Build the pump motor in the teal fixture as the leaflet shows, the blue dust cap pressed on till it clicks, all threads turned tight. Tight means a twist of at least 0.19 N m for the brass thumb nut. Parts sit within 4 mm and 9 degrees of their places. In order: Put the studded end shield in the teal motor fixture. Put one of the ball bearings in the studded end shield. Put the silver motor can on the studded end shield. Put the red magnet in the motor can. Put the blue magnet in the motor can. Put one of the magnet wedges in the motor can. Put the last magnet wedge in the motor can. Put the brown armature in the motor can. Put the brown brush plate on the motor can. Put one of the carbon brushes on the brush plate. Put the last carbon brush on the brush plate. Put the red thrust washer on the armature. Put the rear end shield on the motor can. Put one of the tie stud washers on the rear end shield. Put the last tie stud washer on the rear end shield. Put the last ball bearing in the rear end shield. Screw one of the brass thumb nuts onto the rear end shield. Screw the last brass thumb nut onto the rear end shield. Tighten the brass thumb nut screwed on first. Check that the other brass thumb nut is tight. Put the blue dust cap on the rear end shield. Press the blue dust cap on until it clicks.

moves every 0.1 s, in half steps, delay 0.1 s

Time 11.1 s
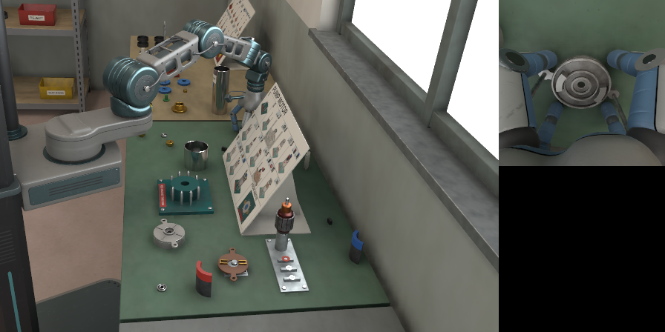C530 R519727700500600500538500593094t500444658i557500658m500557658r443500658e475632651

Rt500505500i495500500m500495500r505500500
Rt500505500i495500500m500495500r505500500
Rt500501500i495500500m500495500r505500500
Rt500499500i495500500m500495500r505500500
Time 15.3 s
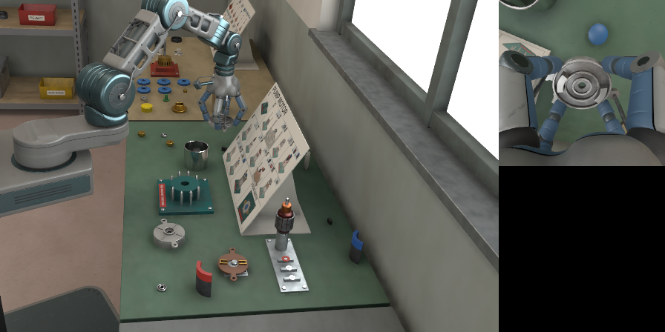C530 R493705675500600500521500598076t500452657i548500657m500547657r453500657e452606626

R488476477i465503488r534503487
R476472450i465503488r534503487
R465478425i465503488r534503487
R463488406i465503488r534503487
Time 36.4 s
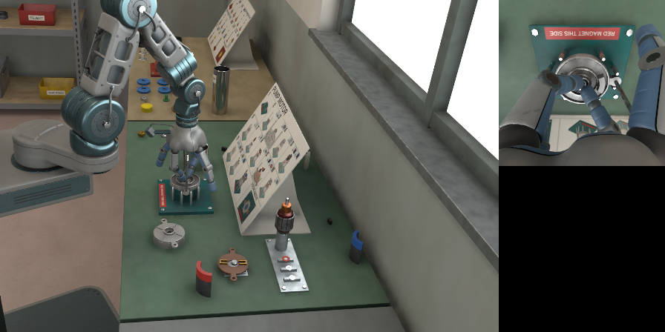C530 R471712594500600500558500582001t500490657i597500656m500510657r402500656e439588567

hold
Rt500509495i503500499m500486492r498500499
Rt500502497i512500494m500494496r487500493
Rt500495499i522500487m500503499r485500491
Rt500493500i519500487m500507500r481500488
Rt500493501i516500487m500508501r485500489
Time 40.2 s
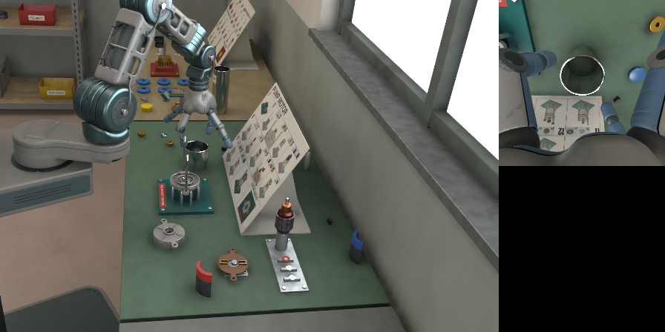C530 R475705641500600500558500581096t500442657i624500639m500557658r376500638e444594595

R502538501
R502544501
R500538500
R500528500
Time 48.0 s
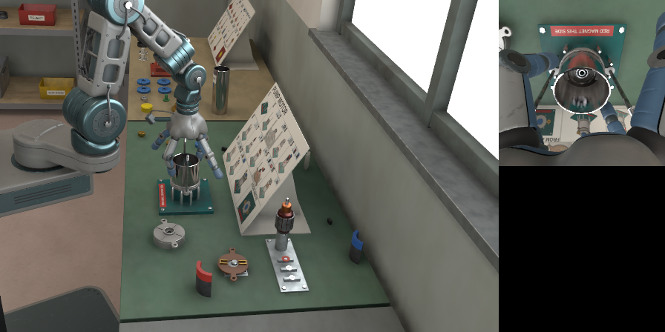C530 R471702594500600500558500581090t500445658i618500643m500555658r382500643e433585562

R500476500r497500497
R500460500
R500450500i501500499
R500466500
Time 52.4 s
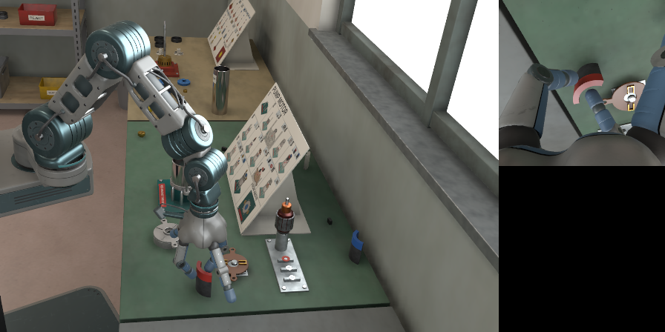C530 R489715498500600500582500557022t500480657i624500638m500520657r376500638e443597517

R500500500t500505500m500495500
hold
Rt500505500m500495500
Rt500505500m500495500
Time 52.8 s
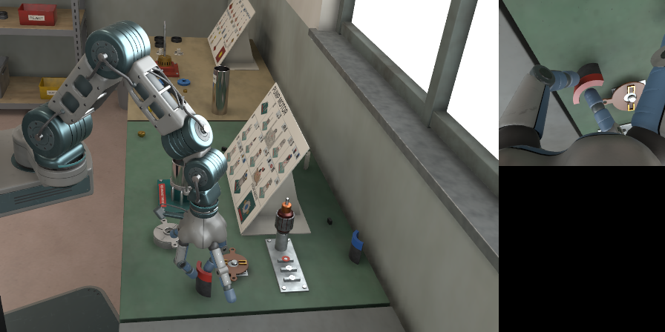C530 R489715498500600500582500557015t500483657i624500638m500518658r376500638e443597517

Rt500505500m500495500
Rt500505500m500495500
Rt500499500m500495500
Rt500504498i499500501m500494497r501500501
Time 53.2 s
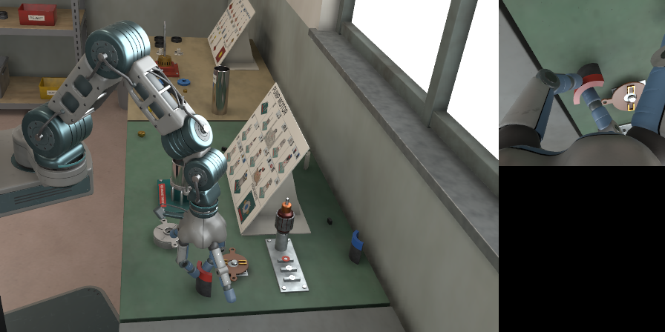C530 R489715498500600500582500557006t500488658i624500638m500513658r376500638e443597517

Rt500511493i494500505m500484490r504500503
Rt500518490i493500506m500477484r507500506
Rt500518489i493500506m500475483
Ri493500505r507500505
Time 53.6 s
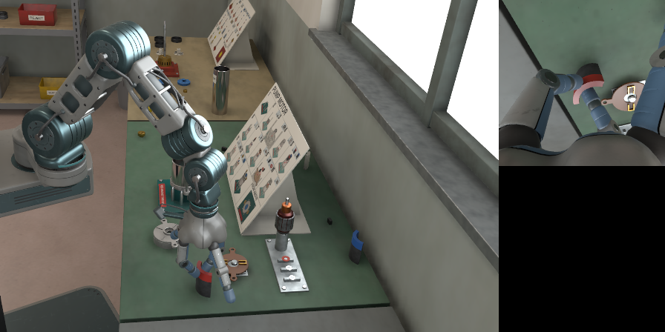C530 R489715498500600500582500557003t500489657i620500641m500511657r379500641e443597517

Ri493500505r507500505
Ri493500505r507500505
Ri493500505r507500505
R500496500i493500505m500475483r507500505
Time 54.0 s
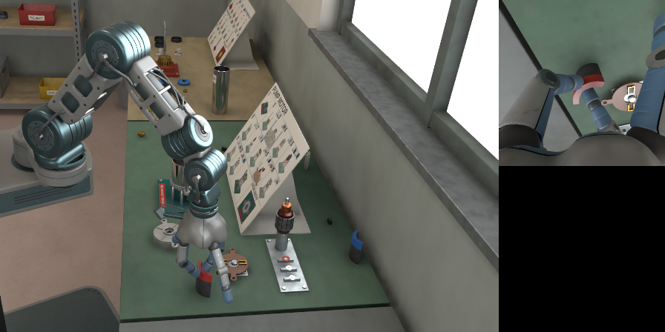C530 R489715498500600500582500557002t500490656i612500647m500511657r387500647e443597517

R500482500i493500504r507500504
R499462502i493500504r507500504
R495438516500502500500i494500503r507500504
R491422534i494500503r507500503
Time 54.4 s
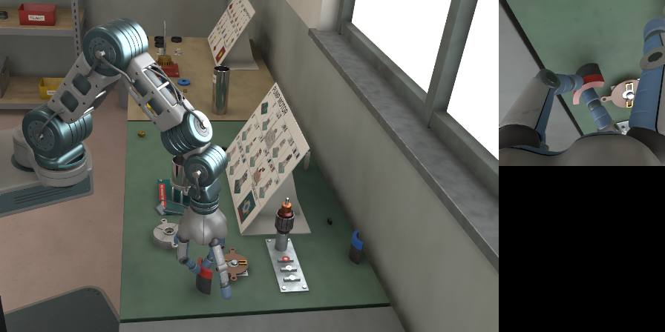C530 R489711498500600500582500557002t500490656i604500652m500511657r395500652e441595518

R485422560500506500500
R477434582502508501500e442466543
R471444595502510501500e442472543
R469450598502510501500e442476543
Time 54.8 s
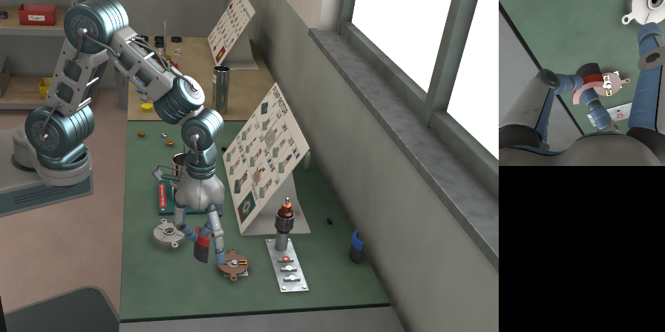C530 R486696510500600500584500554002t500490656i599500655m500511657r402500655e430588527

R470452600502510501500e444482540
R472452601502510501500e445488535
R472450601502512501500e448492530
R472448601500512503500e452496521
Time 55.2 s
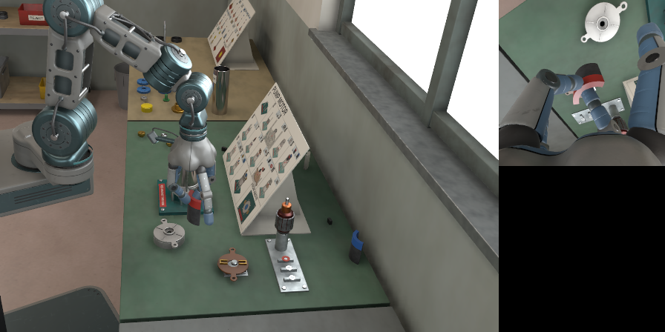C530 R479685531501600500588500547002t500490656i599500655m500511657r402500655e417583535

R475448601500510503500
R476450602502510501500
R477456605502512501500
R477460605502514501500
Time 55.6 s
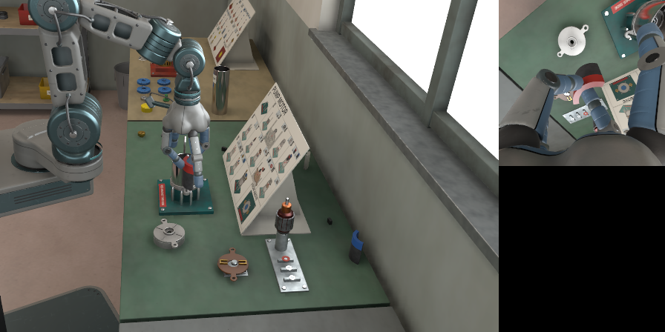C530 R474674552500600500592500539002t500490656i599500655m500511657r402500655e407583539

R477468608502516501500
R476478609502518501500
R475494606502518501500
R476508596502518501500
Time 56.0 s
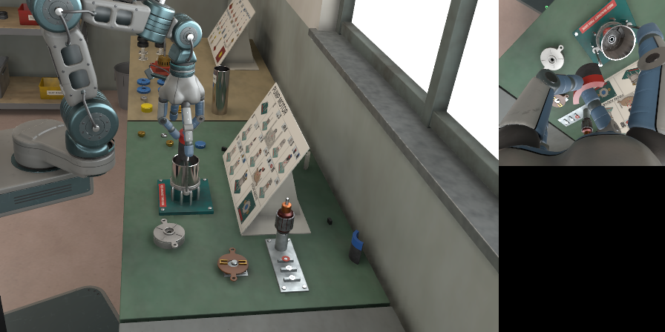C530 R468668575500600500596500528002t500490656i599500655m500511657r402500655e407584541

R481524574500514500500
R485538550500510500500
R493550528
R497554513503502500500
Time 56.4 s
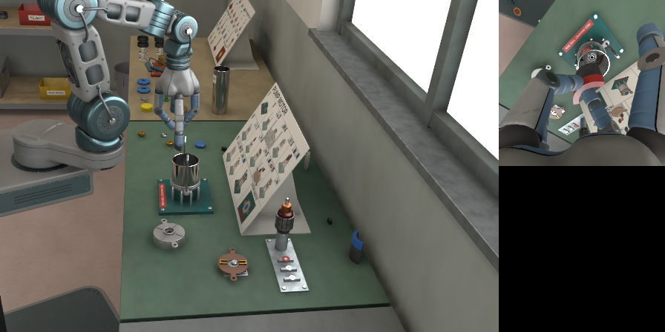C530 R464671590500600499598500518002t500490656i599500655m500511657r402500655e412584547

R499536504
hold
hold
hold
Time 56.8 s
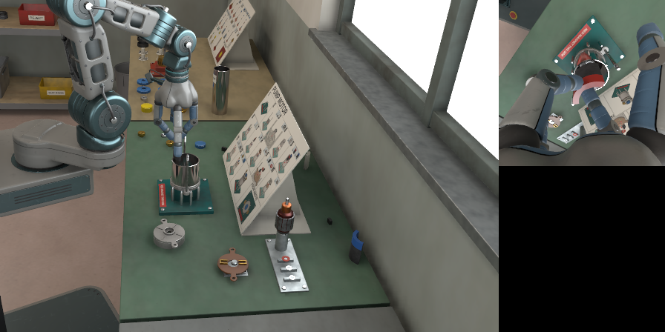C530 R464680593500600500599500517002t500490656i599500655m500511657r402500655e415584549

R501506498500496500500e510498498
R503514500500494500500e516496500
R503518500500494500500t500516491i499500501m500474482r500500501e515498504
R500516500e510500503
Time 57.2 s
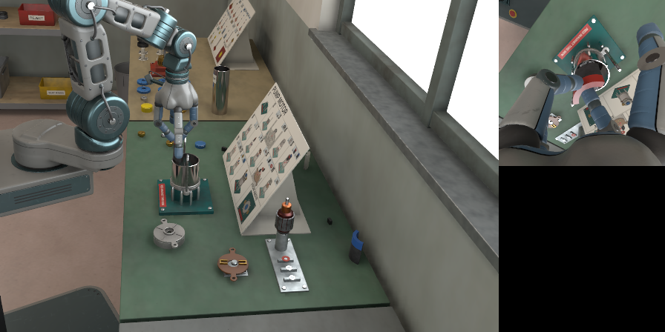C530 R464682593500600500598500519002t500490656i599500655m500511657r402500655e417583549

R500510500
hold
hold
hold
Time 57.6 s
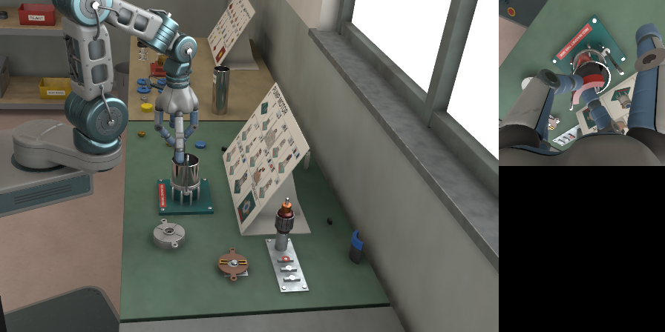C530 R464684593500600500598500520002t500490657i598500656m500511657r402500656e418583550

R498518499501500498500
R496538499501500496500e516498505
R494548498501500496500i501500499e522500508
R494546498501500496500e521502509
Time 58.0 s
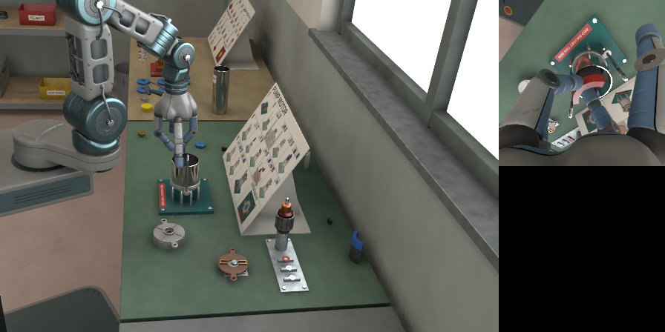C530 R464690593502600500598498520002t500490657i598500656m500511657r402500656e420583551

R497532500
R499518502i499500500
hold
hold
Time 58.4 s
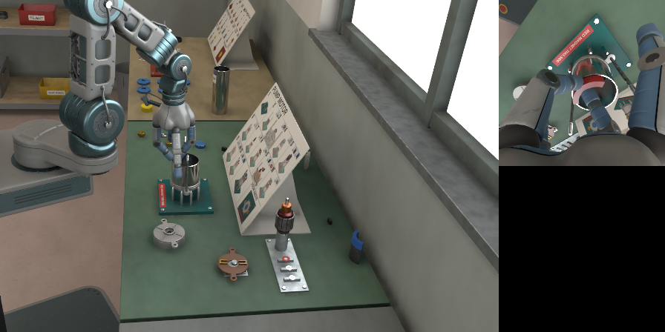C530 R463696593503600501598497520002t500489657i598500656m500511657r402500656e424583553

hold
R500500500t500508496m500486492
Rt500501500m500501500
Rt500498500m500502500
Rt500496500m500504500
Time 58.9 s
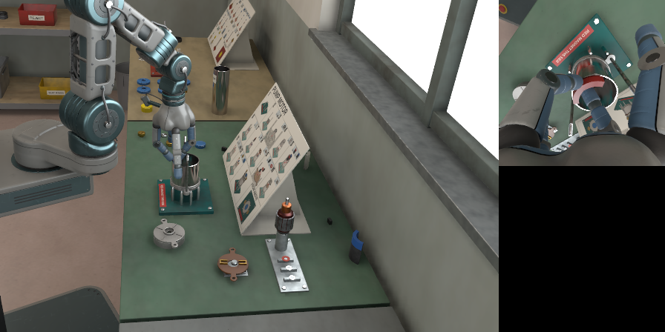C530 R463696593503600501598497520005t500489657i597500656m500513658r402500656e424583553

Rt500492499i508500496m500506499r492500496
Rt500493500i515500492r485500491
Ri515500491r485500491
Ri514500491r487500491
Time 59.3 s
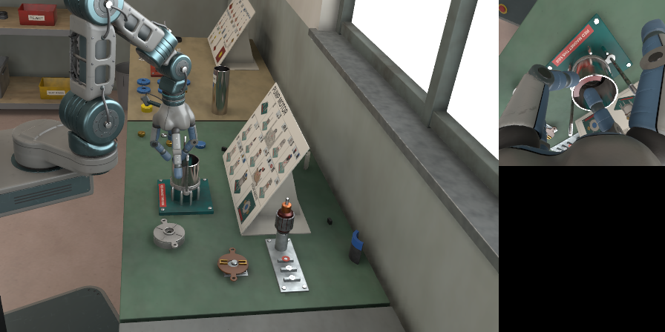C530 R463696593503600501598497520018t500481657i606500651m500518657r393500651e424583553

Ri513500490r487500490
Ri510500492r489500491
R500494500i508500494
R500486500
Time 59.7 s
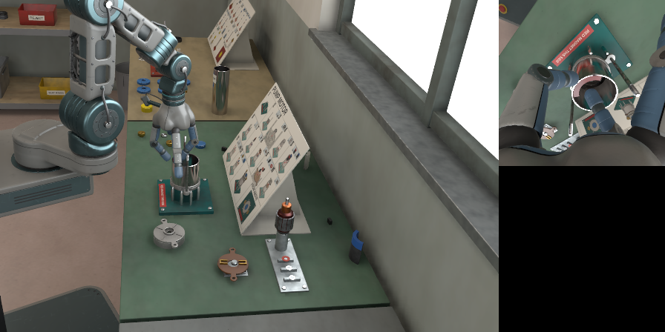C530 R463696592503600501598497520020t500481657i620500641m500519657r379500641e424583553

R500484500r498500498e495502483
Ri501500499
hold
hold
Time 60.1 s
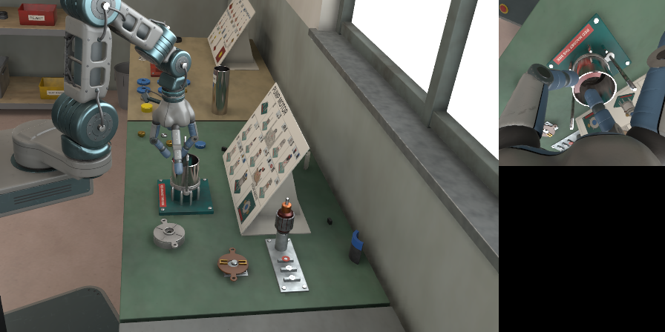C530 R463693592503600501598497520020t500481657i624500638m500519657r376500638e423583551

R500500500
hold
hold
R500500500
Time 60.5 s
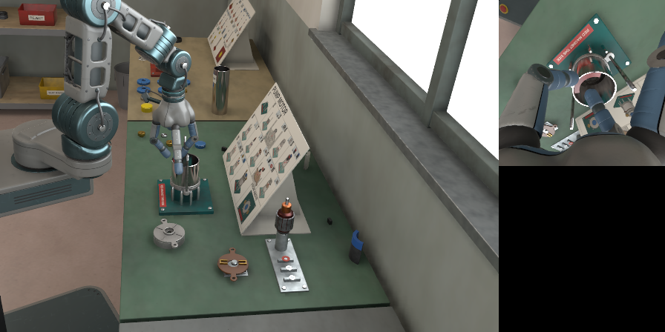C530 R463693592503600501598497520020t500481657i624500638m500519657r376500638e423583551

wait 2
Rt500496502i499500501m500504502r501500501
Rt500479507i492500507m500522507r508500507
Rt500452507i481500514m500548507r519500514
Rt500441501i474500517m500564500r526500517
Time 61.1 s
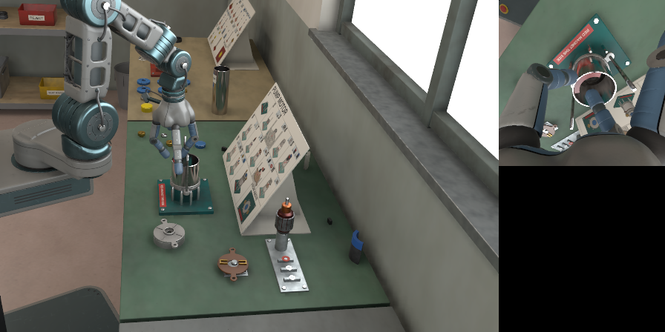C530 R463693592503600501598497520031t500475660i622500640m500524659r378500640e423583551

Rt500447493i476500513m500556494r524500513
Rt500469493r515500508
hold
hold
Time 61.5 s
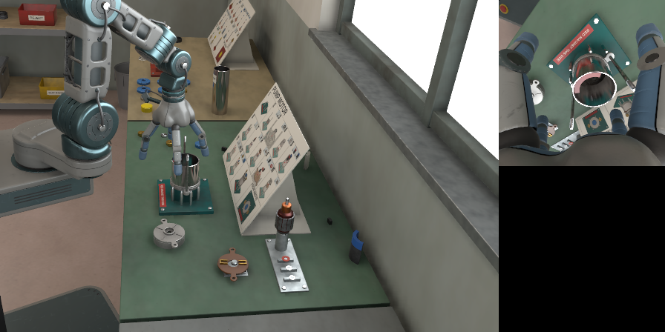C530 R463693592503600501598497520159t500411659i596500656m500588660r404500656e423583551

hold
R505484491499498504500t500512500i487500501m500489500r513500500
R511468480498494506500m500488500
R521456465499488504500t500510499i488500500m500489500
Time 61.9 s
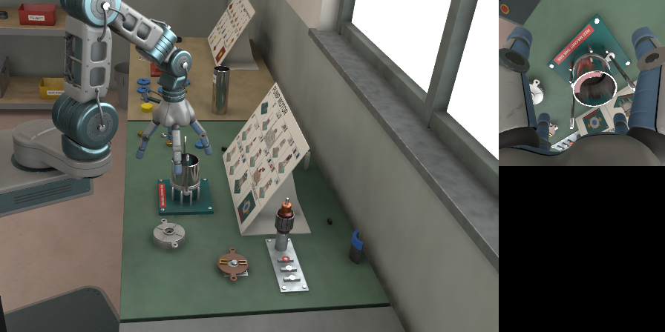C530 R463692592502600500598498521161t500409658i591500658m500592658r408500658e422583550

R531450453500486503500t500509499i490500499m500490499r510500499
R540446448500486500500t500511499i490500499m500489499r511500499
R543446450500488500500t500512500i489500500m500489500r511500500
R540456458500492500500t500512500i488500500m500488500r512500500
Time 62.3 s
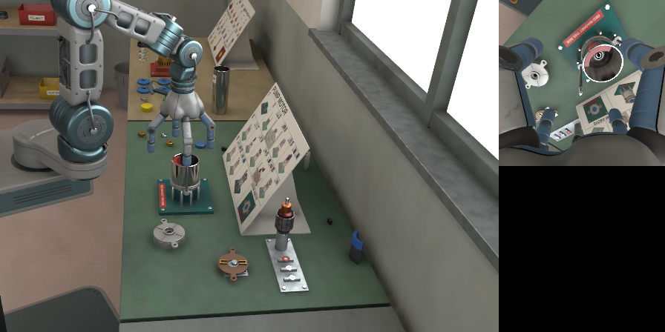C530 R469682583500600501595500530133t500424657i576500658m500576658r424500658e418583544

R532468467498494499500t500501500i499500500m500499500r502500500
R517482483t500511500i483500500m500482500r518500500
R505494497t500505500i496500500m500496500r504500500
Ri496500500m500496500r505500500
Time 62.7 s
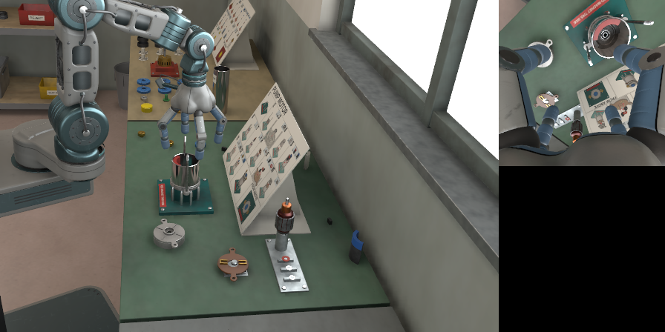C530 R476674575500600501594500535115t500433657i567500658m500567658r433500658e417583542

R500500500i501500500m500501500
hold
hold
R500500503
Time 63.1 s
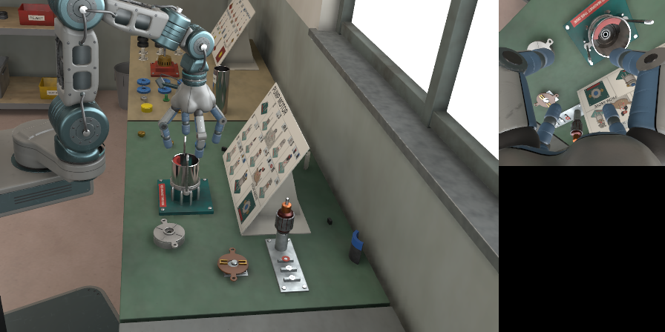C530 R476674575500600500594500535104t500439657i562500658m500562658r439500658e417583542

hold
hold
hold
B501500500
B509500500
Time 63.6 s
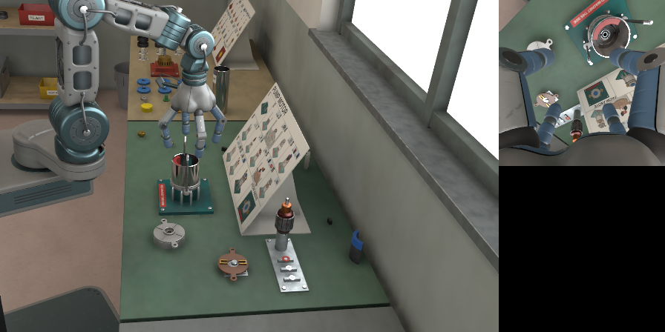C530 R476674576500600500594500535104t500439657i561500658m500562658r439500658e417583543

B523500500
B538500501
R505504504 B548500502
B552500503
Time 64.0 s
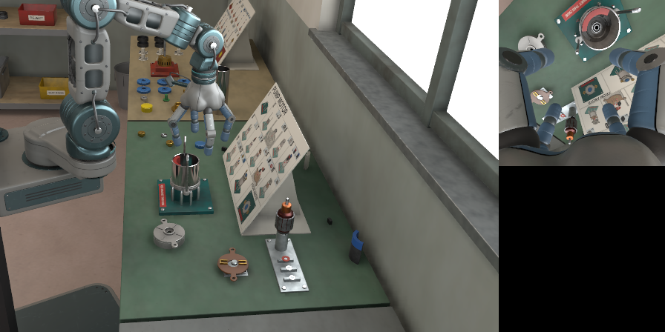C530 R484674580501600500594499534104t500439657i561500658m500562658r439500658e425583548

B549500503
B540500502
B526500501
R497498497500500500500 B511500501
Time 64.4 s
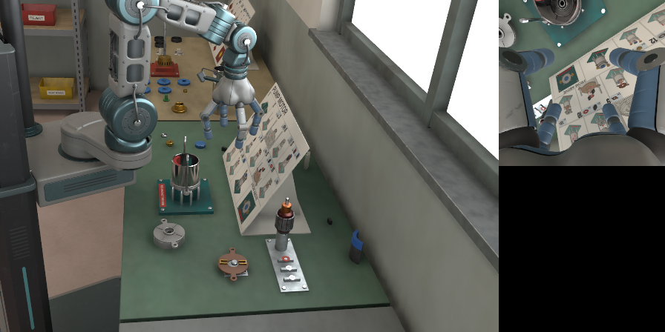C530 R502675593500600500594500535104t500439657i561500658m500562658r439500658e443583560

hold
hold
hold
hold
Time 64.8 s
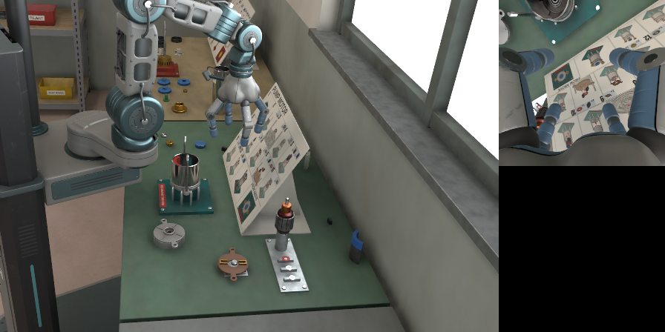C530 R504674595500600500594500535104t500439657i561500658m500562658r439500658e446583561

R506494474500498500500 B500500500
R511488445500496500500
R520488418500494500500
R524490404500494500500
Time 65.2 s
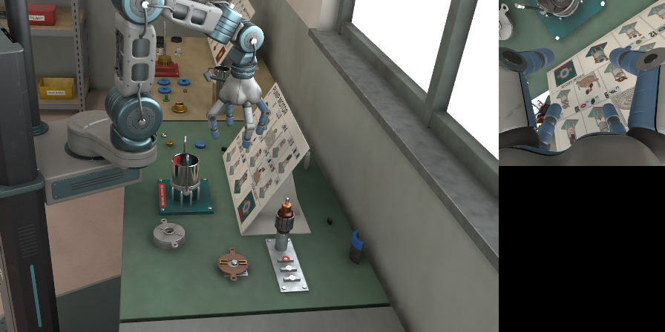C530 R505673589500600500593500537104t500439657i561500658m500562658r439500658e444583560

R528492399500492500500
R529494397500492500500
R534496401498492499500
R538498402497490500500
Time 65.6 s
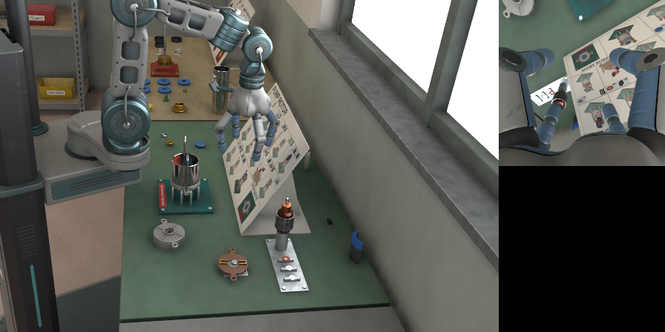C530 R511671568500600501591500542104t500439657i561500658m500562658r439500658e444583556

R546502406497488500500
R553508409498486499500
R564514418498484499500
R572520427498482499500
